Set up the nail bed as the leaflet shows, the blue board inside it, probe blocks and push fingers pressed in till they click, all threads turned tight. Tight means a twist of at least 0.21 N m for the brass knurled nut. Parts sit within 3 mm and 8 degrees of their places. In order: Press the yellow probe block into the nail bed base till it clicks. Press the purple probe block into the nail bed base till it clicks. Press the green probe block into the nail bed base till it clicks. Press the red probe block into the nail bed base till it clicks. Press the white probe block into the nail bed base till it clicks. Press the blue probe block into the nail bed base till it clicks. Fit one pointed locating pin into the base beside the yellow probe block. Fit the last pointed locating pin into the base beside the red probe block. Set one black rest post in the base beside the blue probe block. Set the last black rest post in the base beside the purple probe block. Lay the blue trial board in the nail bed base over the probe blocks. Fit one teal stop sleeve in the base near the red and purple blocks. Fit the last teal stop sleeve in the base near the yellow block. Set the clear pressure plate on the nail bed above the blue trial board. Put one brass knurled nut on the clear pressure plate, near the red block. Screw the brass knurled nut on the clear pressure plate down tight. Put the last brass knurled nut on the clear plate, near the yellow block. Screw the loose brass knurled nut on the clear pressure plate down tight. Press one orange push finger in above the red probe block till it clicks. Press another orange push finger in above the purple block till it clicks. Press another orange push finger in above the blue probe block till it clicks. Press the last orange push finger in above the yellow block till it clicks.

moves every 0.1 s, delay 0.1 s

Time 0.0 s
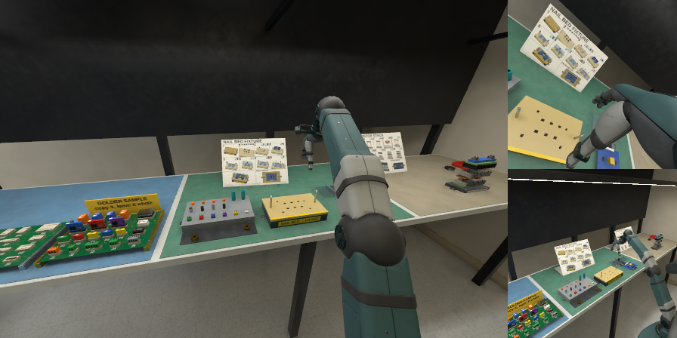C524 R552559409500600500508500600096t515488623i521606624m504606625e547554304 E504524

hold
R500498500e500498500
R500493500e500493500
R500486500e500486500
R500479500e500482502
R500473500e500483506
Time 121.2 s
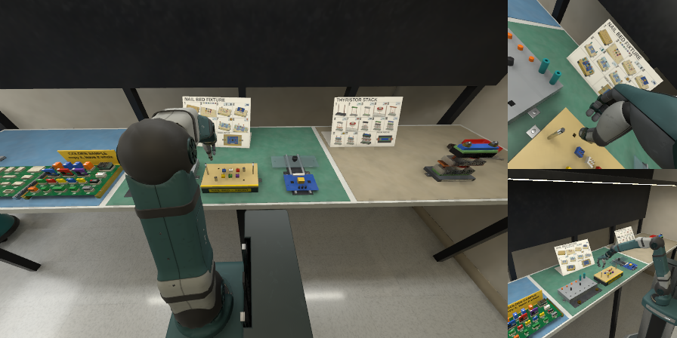C543 R444622410500600500486500599024t515527624i521566625m504567625e462535301 E408543

R439501504500489500500
R440503503500489501500
R440504503501490501500
R441507503501490501500
R441511503500490500500
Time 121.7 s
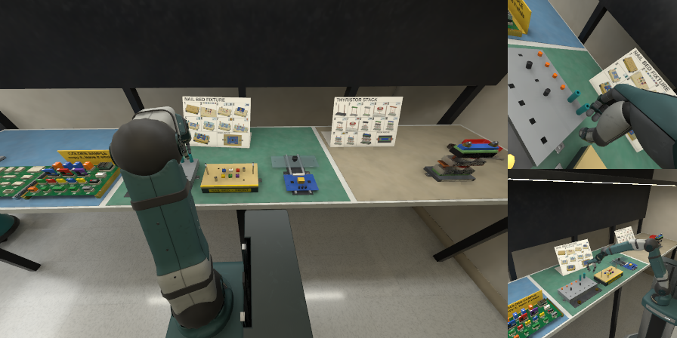C543 R415623412500600500467500595024t515527624i521566625m504567625e454538308 E408543

R444517503500491500500
R449524503500493501500
R462531502501495501500
R479535501501497501500
R492532499
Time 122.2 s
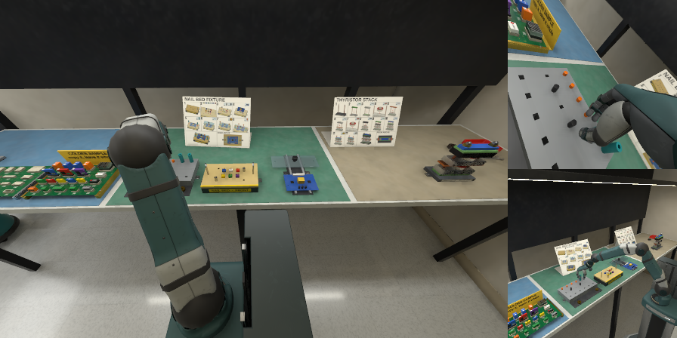C543 R389632414500600500454501589024t515527624i521566625m504567625e443546317 E408543

R498524499
R499514499
R500506499500500500500
hold
R500500500
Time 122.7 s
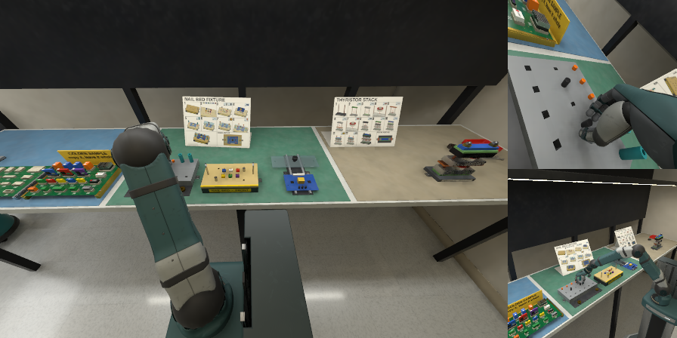C543 R387643414500600500453500588024t515527624i521566625m504567625e441550321 E408543

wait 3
Rt500505501i500497501m500495500
hold
Rt500505500i500495500m500494500
Rt500507500i500493500m500494500
Ri500494500m500494500
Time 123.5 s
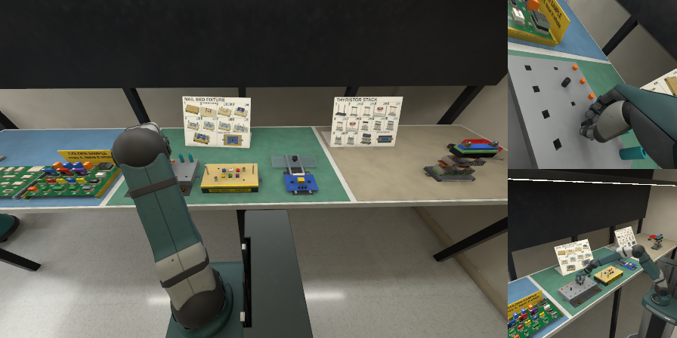C543 R387643414500600500453500588016t515532625i521563626m504562626e441550321 E408543

Rt500506500i500494500m500494500
Rt500503499i500498499m500499499
Rt500507497i500496498m500499498
Rt501510496i499494497m501498498
Ri499494498
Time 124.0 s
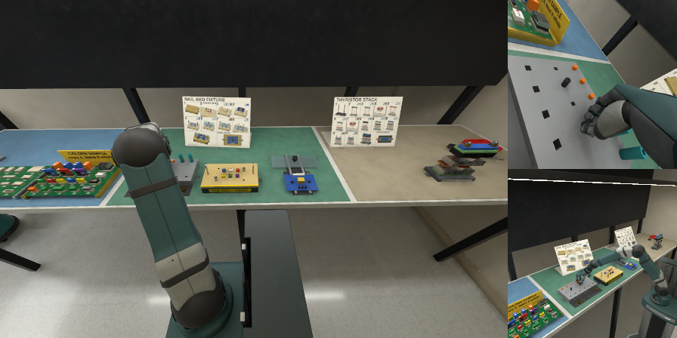C543 R387643414500600500453500588007t515536625i521558626m504557625e441550321 E408543

R500494500t501507498i499495499
R500483500t500506498i500496499
R507471500500501500500m500497499
R518463499500503500500
R532463499500505500500
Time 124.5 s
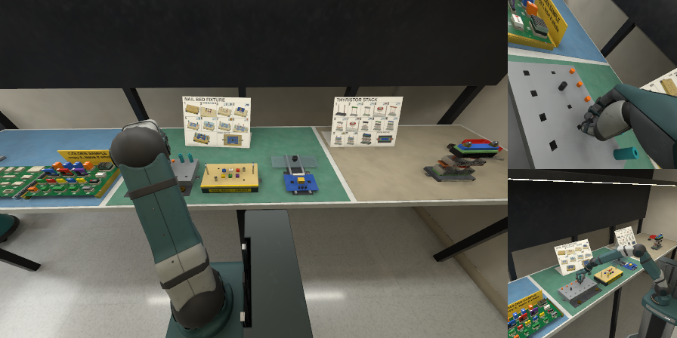C543 R388637414500600500454500589007t515536624i521558626m504558625e442548319 E408543

R544470498500507500500
R551479498500508500500t501507498
R555486499499509499500t501508498i499495498
R558491499499510499500m500497499
R558495499499510500500
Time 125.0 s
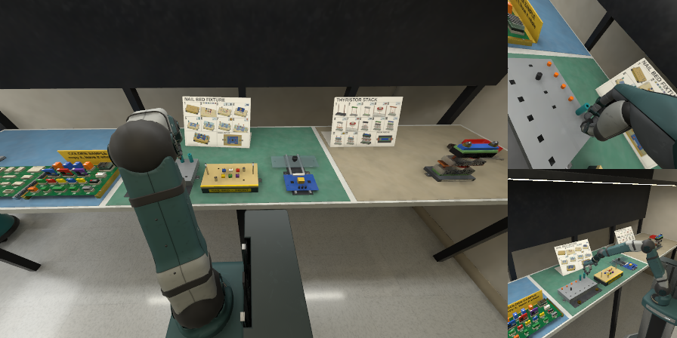C543 R409623413500600500465499594006t515536624i521558625m504557625e452539310 E408543

R559497499500511500500
R559500499500511500500
R558506499500511499500
R555514499500510499500
R544522499500508499500
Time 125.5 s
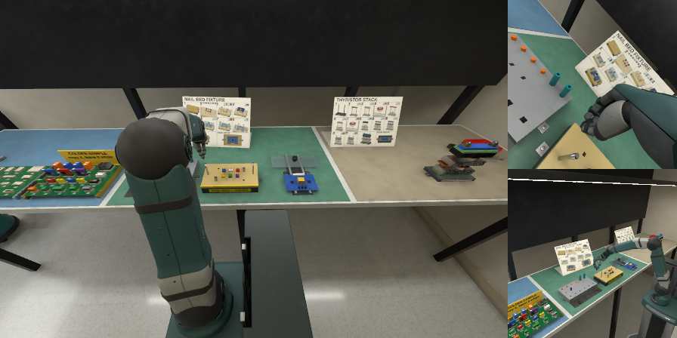C543 R438623412499600500484500599006t515536624i521558625m504557625e461536304 E408543

R530529500500505499500
R516529500500503499500
R507523500t502506498i500496499
R503514500
hold
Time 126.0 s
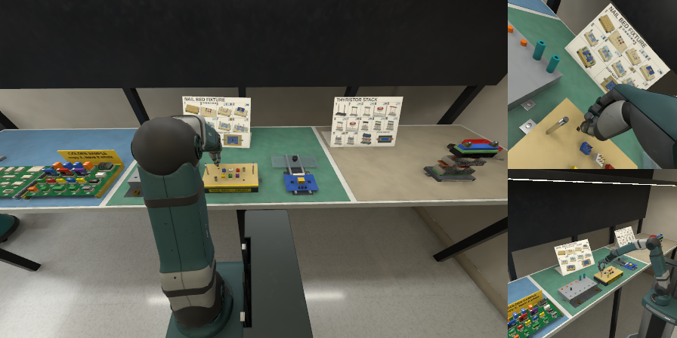C543 R451635411500600500492500600006t515536624i521558625m504557625e463537307 E408543

R500501500500500500500t500506499m500498499
hold
hold
hold
R501501500
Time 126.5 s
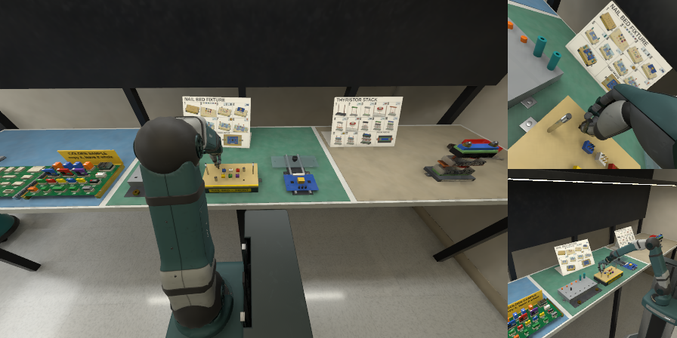C543 R452637411500600500492500600007t515536625i521558626m504557625e463538308 E408543

R501502500
R500503500
R500503500
R500504500
R500504500
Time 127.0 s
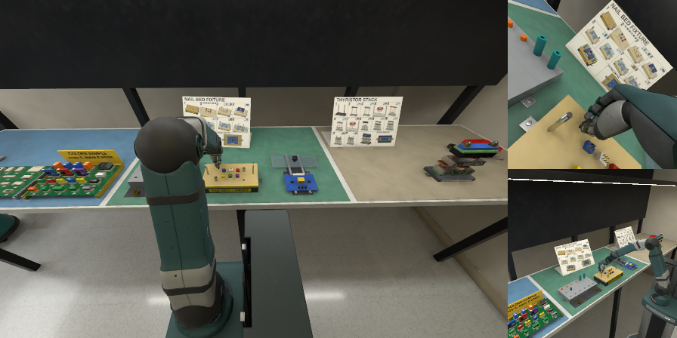C543 R452638412500600500492500600007t515536625i521558626m504557625e463538309 E408543

R500505500
R500504500
R500504500
R500503500
R500502500
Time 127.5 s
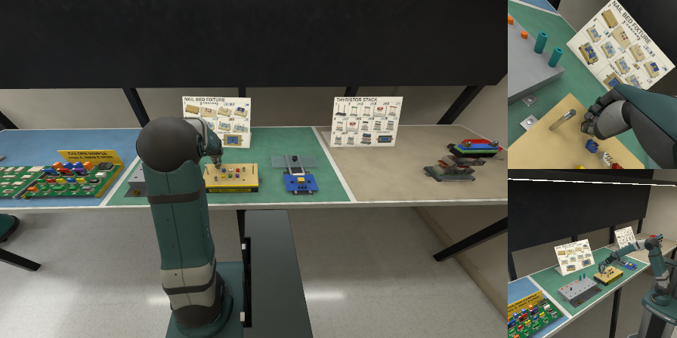C543 R452640411500600500492500600007t515536625i521558626m504557625e463538310 E408543

R500501500
hold
hold
Rt501507497
Rt501508497i500495498
